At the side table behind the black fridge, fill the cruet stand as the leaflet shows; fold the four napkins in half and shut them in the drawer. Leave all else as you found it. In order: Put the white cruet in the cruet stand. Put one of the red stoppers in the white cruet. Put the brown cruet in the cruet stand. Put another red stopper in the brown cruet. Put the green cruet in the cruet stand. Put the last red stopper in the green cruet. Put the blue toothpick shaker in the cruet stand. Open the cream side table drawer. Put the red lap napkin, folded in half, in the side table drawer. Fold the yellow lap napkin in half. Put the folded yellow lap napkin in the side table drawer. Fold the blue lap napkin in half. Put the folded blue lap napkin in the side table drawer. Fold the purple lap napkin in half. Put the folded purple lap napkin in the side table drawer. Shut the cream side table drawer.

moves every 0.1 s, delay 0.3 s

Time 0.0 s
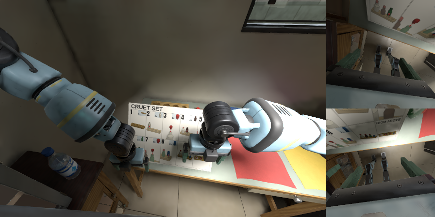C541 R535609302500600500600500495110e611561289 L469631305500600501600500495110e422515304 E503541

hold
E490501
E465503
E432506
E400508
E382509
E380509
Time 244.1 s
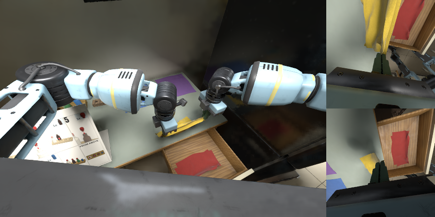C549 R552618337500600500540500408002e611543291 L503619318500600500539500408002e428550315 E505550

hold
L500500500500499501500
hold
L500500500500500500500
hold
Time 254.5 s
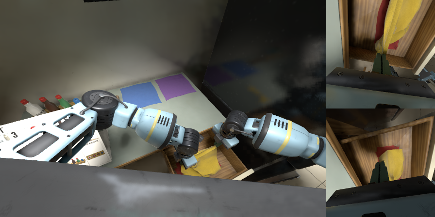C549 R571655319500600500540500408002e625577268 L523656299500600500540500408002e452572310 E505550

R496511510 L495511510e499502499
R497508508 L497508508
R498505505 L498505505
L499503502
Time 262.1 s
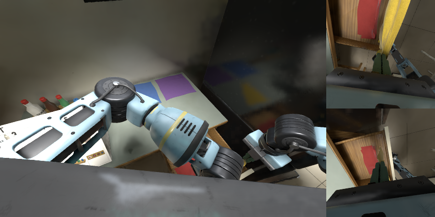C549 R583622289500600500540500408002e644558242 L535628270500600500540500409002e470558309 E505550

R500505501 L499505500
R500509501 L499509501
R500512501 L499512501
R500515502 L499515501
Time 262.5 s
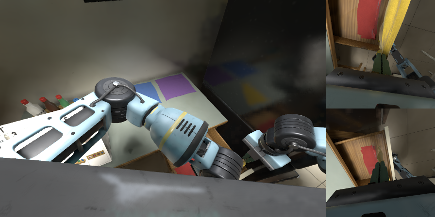C549 R583624289500600500540500408002e644558242 L535629270500600500540500409002e470559308 E505550

R500517503 L499518502
R499517506e497504508 L498518505
R497515509 L497516508
R496510513501500499500 L495512512e493501502
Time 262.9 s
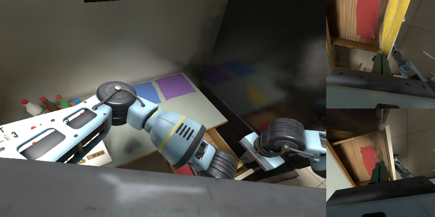C549 R583630290500600500540500408002e643561243 L535635271500600500540500408002e469562308 E505550

R495506515 L493508515
R494504517 L493506517
R493505518 L493506517
R494505517 L492506517
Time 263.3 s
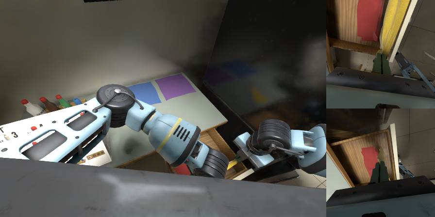C549 R581635295501600500540500408002e641563249 L533641276500600500540500408002e467564309 E505550

R494505516 L492506517
R494506516 L492507517
R494506517 L493507516
R494505515 L493506514
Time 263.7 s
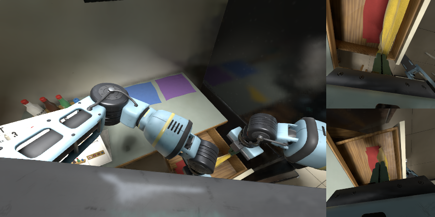C549 R578637302500600500540500408002e637567255 L530643283500600500540500408002e462564310 E505550

R495504512 L494505512
R497503508 L496504509
R499502505 L497503505
R500501503
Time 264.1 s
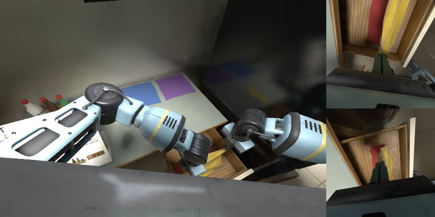C549 R575640309501600500540500408002e634569260 L527646290500600500540500408002e458565311 E505550

hold
L499500500
hold
hold
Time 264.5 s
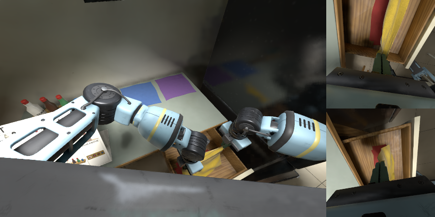C549 R574640310500600500540500408002e633570262 L526647291500600500540500408002e457565311 E505550

hold
hold
hold
hold
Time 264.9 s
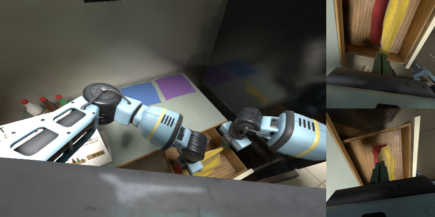C549 R574640310500600501540500408002e633570262 L526647291500600500540500408002e457565311 E505550

hold
R500501501 L499502502
R499503503 L498503504
R498505506 L497505506
R496507509 L496507509
R495509512 L494510513
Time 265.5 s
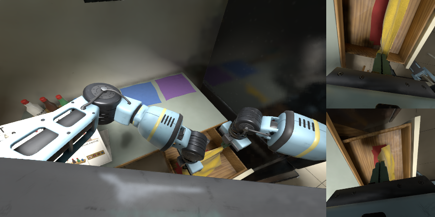C549 R574641311500600501540500408002e632570262 L526647292500600500540500408002e456565311 E505550

R494510513 L494511515499500500500e494501502
R494511514499500500500 L494512514
R494512514 L494512514
R495512513 L495513514
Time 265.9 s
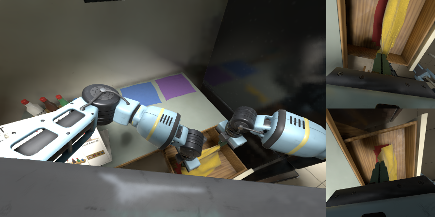C549 R572644315501600500540500408002e629573266 L524650296500600500540500408002e454567311 E505550

R495514511 L495514512
R495516510 L496515510
R496516509 L496516510
R496516509 L496517509
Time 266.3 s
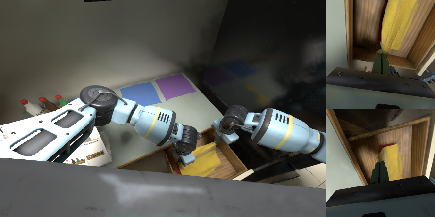C549 R570649320500600499540499408002e624576270 L522656302500600499540499408002e452569311 E505550

R497516508 L497517507
R498515506 L498515506
R498512505 L498512505
R499508504 L498508504
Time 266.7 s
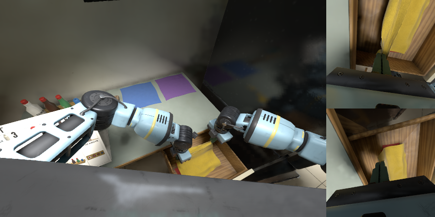C549 R568657324500600499540499408002e620580273 L520663306500600499540499408002e452573310 E505550

R499506503 L499506503
hold
hold
R500500500
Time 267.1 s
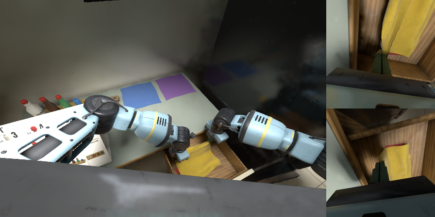C549 R567661326500600499540499408002e617582274 L519668308500600499540500408002e452576309 E505550

R500500500
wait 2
R501500498 L501500499
R503501496 L502500497
R504501494 L503501494
R505502492 L504501492
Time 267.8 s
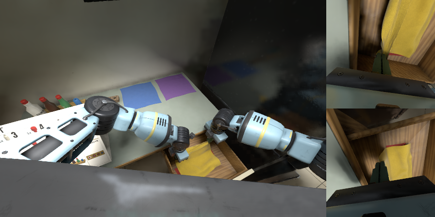C549 R567662327500600499540499408002e617582274 L519668308500600499540500408002e452576308 E505550

R507502489 L505501490e506499499
R509503487500500501500 L507501488e507499499
R509503487 L508500488e507501498
R509503487501500500500 L507501487500500500500e507502497
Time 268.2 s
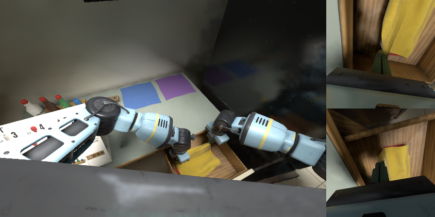C549 R569663324500600499540499408002e620581271 L521669305500600499540500408002e454576308 E505550

R509503487 L507501488
R509505487 L507502488
R509507488 L507503489
R508507489 L507504489
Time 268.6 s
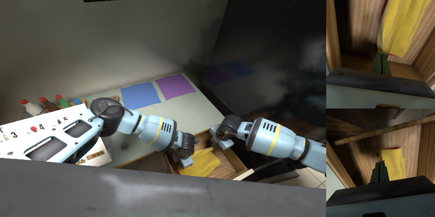C549 R573664318500600500540501408002e625581266 L524669300500600500540500408002e457577307 E505550

R509508488 L507505489
R509508488 L507506489
R507509489 L507506489
R506511490 L507506489
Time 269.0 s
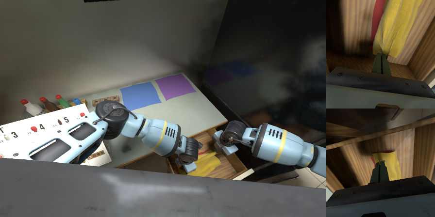C549 R576667312500600500540500408002e627581262 L527670295500600500540500408002e461579305 E505550

R505511493 L505506491
R504509495 L504506494
R502506496 L503505495
R501504497 L501503497
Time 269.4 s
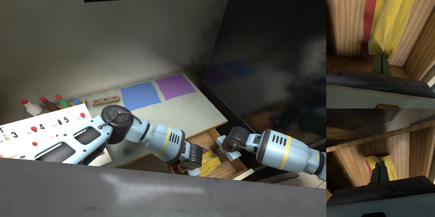C549 R579671308500600500540500408002e629582259 L531673290500600500540500408002e464582303 E505550

R501502499 L500501499
hold
L500500500
hold
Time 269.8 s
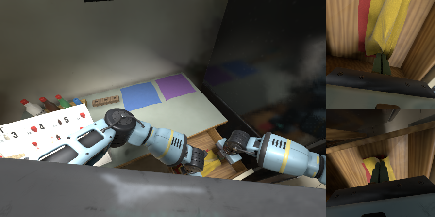C549 R580674306500600500540500408002e629582258 L532675289500600500540500408002e465583302 E505550

hold
R500502500 L500501500
R500504500 L500503499
R500506500 L500506499
R500508500 L500507499501500500500
R499510500 L500509499
